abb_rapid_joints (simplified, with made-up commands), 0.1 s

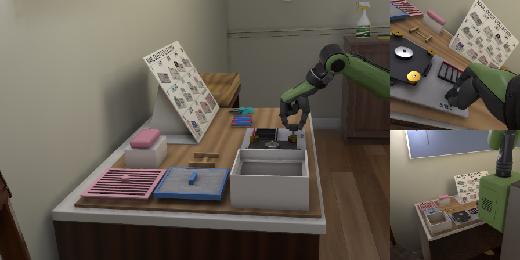R joints -5 20 126 -88 30, 430 -270 837, 0 -4 -100, 92 -39 1, 11, tips 16 29 124, 15 63 125, 7 45 62, -10 43 56. Torso joints 696. Base. Camera 682 1014 1238, 3 -95 -30, -100 -1 -6
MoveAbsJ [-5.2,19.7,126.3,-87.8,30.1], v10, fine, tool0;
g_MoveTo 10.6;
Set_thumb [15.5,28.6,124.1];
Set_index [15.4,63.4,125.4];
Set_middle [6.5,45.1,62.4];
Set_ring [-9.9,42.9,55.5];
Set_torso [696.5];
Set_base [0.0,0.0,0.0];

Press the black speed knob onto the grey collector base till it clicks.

MoveAbsJ [-5.5,19.4,125.8,-86.9,29.6], v40, fine, tool0;
g_MoveTo 0.0;
Set_thumb [17.1,40.4,120.9];
Set_index [17.2,51.0,122.1];
Set_middle [6.5,45.2,62.4];
